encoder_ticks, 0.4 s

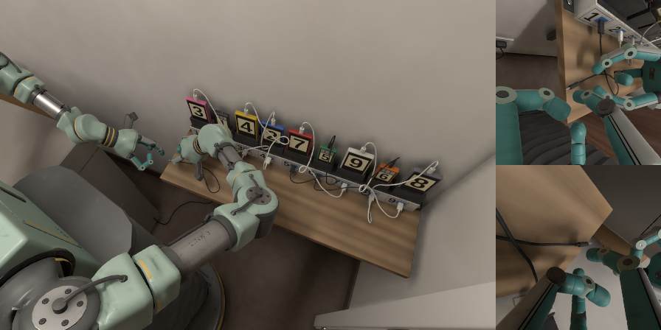R joints 62 16 -92 77 115 -56 -45, 456 88 840, -18 62 -76, -24 72 65, 31, tips 0 29 102, 18 10 146, -18 11 146. L joints 74 54 -128 121 -4 -32 -81, 421 151 854, 46 -56 -69, 54 -43 72, 10, tips 0 0 147, 16 -10 108, -17 -10 109. Torso joints 449. Base. Camera 197 -426 1705, 36 31 -88, 58 -81 -5
2757,2232,999,2929,3358,1411,1531,31,0,29,102,18,10,146,-18,11,146,2890,2659,597,3428,2007,1686,1127,10,0,0,147,16,-10,108,-17,-10,109,449,0,0,2048

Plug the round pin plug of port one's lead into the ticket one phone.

2765,2196,1005,2869,3437,1308,1458,31,0,29,102,18,10,147,-18,11,147,2924,2634,547,3453,2066,1626,1050,10,0,0,146,16,-10,109,-17,-10,108,448,0,0,2048
